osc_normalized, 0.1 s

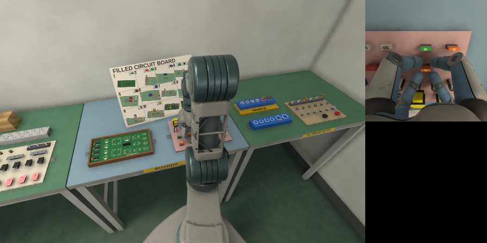R 428 -244 795, 0 0 -100, 92 38 0, 27, tips 0 -23 157, 23 0 157, 0 23 157, -23 0 157. Base. Head -37 45. Camera 5 114 1436, 56 -42 -71, -60 -80 0

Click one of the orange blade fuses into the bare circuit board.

[0.000, 0.000, 0.000, 0.000, 0.000, 0.000, 0.77, 0.000, 0.000, 0.000, 0.000, 0.000, 0.000, 0.000, 0.000, 0.000, 0.000, 0.000, 0.000, 0.000, 0.000, 0.000, 0.000, 0.000]
